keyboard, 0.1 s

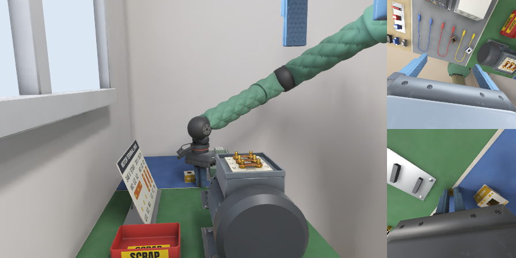R 18 375 1016, 0 100 0, -78 0 63, 12. L 104 -43 222, 0 100 0, -11 0 99, 110. Base. Camera 389, 0 16 99, 100 3 0

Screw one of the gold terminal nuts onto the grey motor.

R> r15 s1 q2 x12
